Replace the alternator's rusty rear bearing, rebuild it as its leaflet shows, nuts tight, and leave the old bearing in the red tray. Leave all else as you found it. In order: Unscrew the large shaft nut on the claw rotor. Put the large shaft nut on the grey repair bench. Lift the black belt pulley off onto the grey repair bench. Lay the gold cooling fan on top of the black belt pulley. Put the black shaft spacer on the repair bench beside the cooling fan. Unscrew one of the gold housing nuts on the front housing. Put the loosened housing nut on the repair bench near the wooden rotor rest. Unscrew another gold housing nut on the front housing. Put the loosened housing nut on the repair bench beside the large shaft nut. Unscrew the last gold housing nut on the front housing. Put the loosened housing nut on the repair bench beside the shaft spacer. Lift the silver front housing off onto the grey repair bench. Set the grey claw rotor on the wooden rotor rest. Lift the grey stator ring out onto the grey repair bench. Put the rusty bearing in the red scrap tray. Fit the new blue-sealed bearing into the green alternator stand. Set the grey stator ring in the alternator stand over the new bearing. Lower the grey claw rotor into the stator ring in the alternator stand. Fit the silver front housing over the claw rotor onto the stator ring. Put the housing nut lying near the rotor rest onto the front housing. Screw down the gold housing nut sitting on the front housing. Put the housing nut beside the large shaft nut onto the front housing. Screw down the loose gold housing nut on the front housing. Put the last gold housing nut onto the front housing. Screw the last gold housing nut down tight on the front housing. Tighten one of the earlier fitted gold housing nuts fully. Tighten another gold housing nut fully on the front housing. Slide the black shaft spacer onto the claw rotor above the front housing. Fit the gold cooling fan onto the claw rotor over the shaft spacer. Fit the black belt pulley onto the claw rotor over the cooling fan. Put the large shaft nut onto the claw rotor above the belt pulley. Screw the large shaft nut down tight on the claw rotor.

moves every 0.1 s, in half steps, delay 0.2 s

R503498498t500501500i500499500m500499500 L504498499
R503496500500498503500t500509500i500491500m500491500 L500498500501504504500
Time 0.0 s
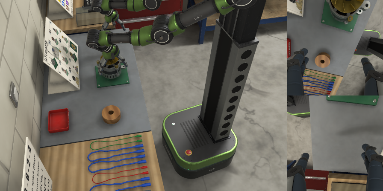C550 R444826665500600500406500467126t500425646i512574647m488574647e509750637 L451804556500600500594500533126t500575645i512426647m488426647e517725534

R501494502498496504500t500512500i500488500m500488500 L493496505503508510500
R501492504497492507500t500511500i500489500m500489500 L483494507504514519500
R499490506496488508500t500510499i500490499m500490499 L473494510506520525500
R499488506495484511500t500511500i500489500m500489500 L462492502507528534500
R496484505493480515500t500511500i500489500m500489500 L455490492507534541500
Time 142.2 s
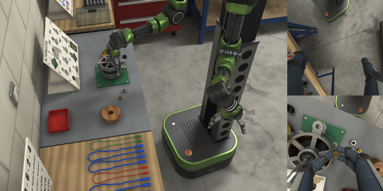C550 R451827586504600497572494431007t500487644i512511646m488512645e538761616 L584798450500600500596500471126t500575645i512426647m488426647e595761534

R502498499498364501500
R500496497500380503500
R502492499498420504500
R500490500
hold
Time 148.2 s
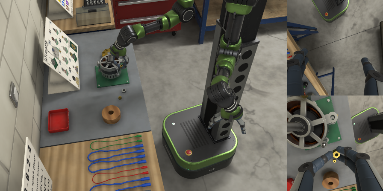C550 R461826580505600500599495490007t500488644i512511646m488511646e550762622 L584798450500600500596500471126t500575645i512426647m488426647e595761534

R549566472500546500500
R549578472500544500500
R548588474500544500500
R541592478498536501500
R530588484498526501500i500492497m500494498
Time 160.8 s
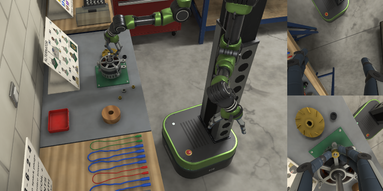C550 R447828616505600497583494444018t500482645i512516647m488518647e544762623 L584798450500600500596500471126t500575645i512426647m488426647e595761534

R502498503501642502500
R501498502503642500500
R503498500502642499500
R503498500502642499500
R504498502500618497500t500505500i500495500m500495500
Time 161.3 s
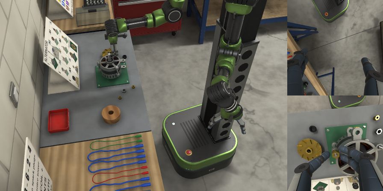C550 R448828616499600495494495400023t500479645i512519647m488519647e531759620 L584798450500600500596500471126t500575645i512426647m488426647e595761534

R505496504500574497500
Rt500505500i500495500m500495500
R504498502500508500500t500505500i500495500m500495500
R501498502500476500500t500505500i500495500m500499500
R498500501500430500500t500505500i500495500
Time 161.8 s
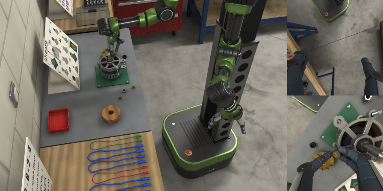C550 R448828617498600496444495417013t500485645i512514647m488515647e524757619 L584798450500600500596500471126t500575645i512426647m488426647e595761534

R498500501500390500500t500503499i500497499m500496499
R498500501500366500500t500507496i500494497m500492497
R498498501501360502500t500512494i500492496m500490496
R497498500501358502500t500513494i500491496m500490496
R497498500501358502500m500490496
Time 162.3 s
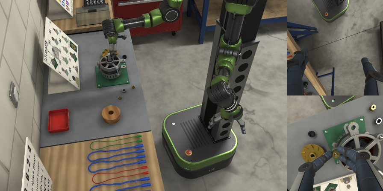C550 R447828617501600495513494401009t500487645i512512646m488513646e533760620 L584798450500600500596500471126t500575645i512426647m488426647e595761534

R499498498500358503500
R499496498500360503500
R500496497500364503500
R500496497500384503500t500507497i500495498m500494498
R502496499500426503500t500501500i500499500m500499500
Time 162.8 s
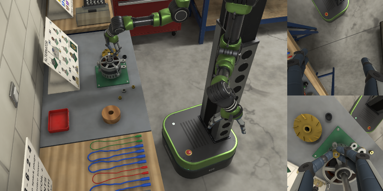C550 R447828616506600498592494461008t500487645i512511646m488513646e545762623 L584798450500600500596500471126t500575645i512426647m488426647e595761534

Rt500499500i500501500m500501500
Rt500498500i500502500m500502500
Rt500497499i500503499m500503499
Rt500495500i500506500m500505500
R501500502i500506500m500504500
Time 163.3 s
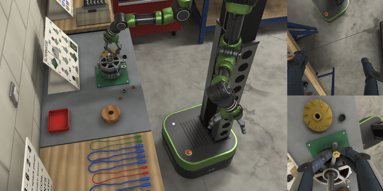C550 R447827616505600500600495493013t500484645i512514646m488516647e547762624 L584798450500600500596500472126t500575645i512426647m488426647e595761534

hold
R501500502500504500500i500502500
R503500500500534500500
R504500502500574500500
R504498502500610500500
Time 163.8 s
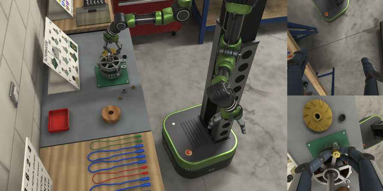C550 R447828616505600499599495487022t500480645i512519646m488519647e547762624 L584798450500600500596500471126t500575645i512426647m488426647e595761534

R502498503500630500500
R501498502501638502500
R501498502501642502500
R501498502503642500500
R502496503503642500500
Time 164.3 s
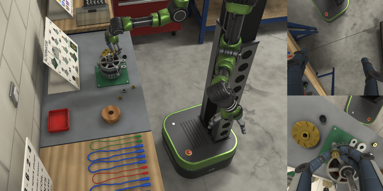C550 R447828616503600495552494415022t500480645i512519646m488519647e539761622 L584798450500600500596500471126t500575645i512426647m488426647e595761534

R504498502502642499500
R504498502502642499500m500499500
R504498502502612499500t500505500i500495500m500495500
R504496502502566499500
Rm500495500
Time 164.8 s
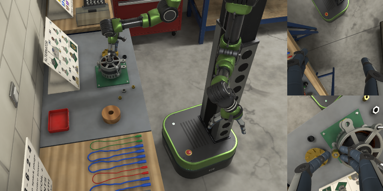C550 R448828616497600496455495411021t500481645i512519646m488518647e525758619 L584798450500600500596500471126t500575645i512426647m488426647e595761534

R504498502499510498500t500505500i500495500m500495500
Rt500505500i500495500m500495500
R501500502500500500500t500499500i500495500m500500499
R500500500500470500500t500503499i500498499m500496499
R498500501500424500500t500508496i500495497m500492497
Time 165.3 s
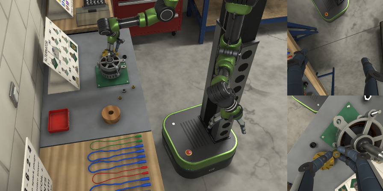C550 R448828617498600496444495417011t500486646i512513647m488515647e523757619 L584798450500600500596500472126t500575645i512426647m488426647e595761534

R498500501498386501500t500512495i500493497m500490497
R498498501500366500500t500510496i500494498m500494498
R498498501501360502500t500510496i500494498m500493498
R498498501501358502500t500511495i500492497m500492497
R499498498501358502500t500513494m500491496
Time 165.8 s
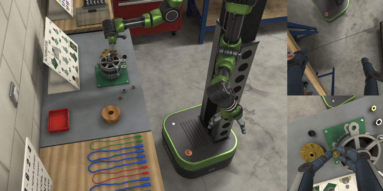C550 R447828617501600494516494401009t500486645i512512646m488513647e533760620 L584798450500600500596500471126t500575645i512426647m488426647e595761534

R499498498501358502500t500512495
R500498497500362503500
R500498497500366503500
R500496497500388503500t500507497i500495498m500495498
R502498499500430503500t500501500i500499500m500499500
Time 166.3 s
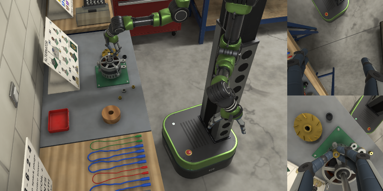C550 R447828616506600498593494463008t500487645i512512646m488513646e545762624 L584798450500600500596500471126t500575645i512426647m488426647e595761534

R503498500500488503500t500499500i500501500m500501500
R504498502498550501500t500497500i500503500m500502500
R504498502498594501500t500496500i500504500m500504500
R504498502500622500500t500496500i500505500m500505500
R502498503500634500500t500496500i500504500
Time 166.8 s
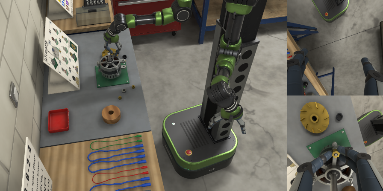C550 R447828616505600498594494466015t500483645i512515646m488515647e546762624 L584798450500600500596500472126t500575645i512426647m488426647e595761534

R501498504501642502500t500498500i500503500
R501498504501644502500
R502498503503642500500
R503498500502642499500
R503498500502642499500
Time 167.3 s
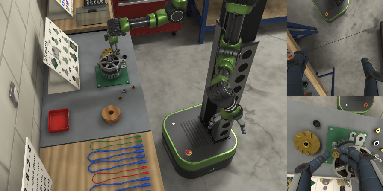C550 R447828616501600494521494402022t500480645i512519647m488519647e535760621 L584798450500600500596500471126t500575645i512426647m488426647e595761534

R504498502502628499500t500504500i500495500m500495500
R505498504502588499500
Rt500504500i500495500m500495500
Rt500504500i500495500m500494500
R503498500499488498500t500504500i500495500m500494500
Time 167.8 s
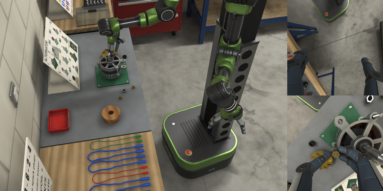C550 R448828617497600496445495416014t500483645i512515647m488515647e524757619 L584798450500600500596500471126t500575645i512426647m488426647e595761534

R500498500499444498500t500504501i500499500m500499500
R498498501500400500500t500503499i500497498m500496498
R498500501500372500500t500508496i500493497m500493497
R498498501500362500500t500512493i500489495m500491496
R498498501501358502500i500489496
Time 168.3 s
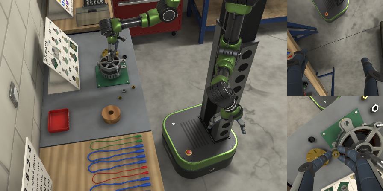C550 R447828616500600495487495401009t500486645i512514647m488511646e529759620 L584798450500600500596500471126t500575645i512426647m488426647e595761534

R500496500501358502500t500511495i500490496m500493497
R499496498500358503500
R499496498500360503500i500491497
R499496498500364503500
R499496498500374503500t500508497i500493498m500495498
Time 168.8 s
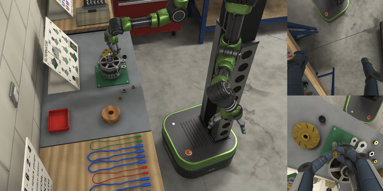C550 R447828616505600497579494439006t500487644i512511646m488510646e542762623 L584798450500600500596500471126t500575645i512426647m488426647e595761534

R500496500500412503500t500503499i500498499m500498499
R500496500t500499500i500501500m500501500
Rt500498500i500502500m500502500
Rt500497500i500503500m500503500
R501498502498500501500t500496500i500504500m500504500
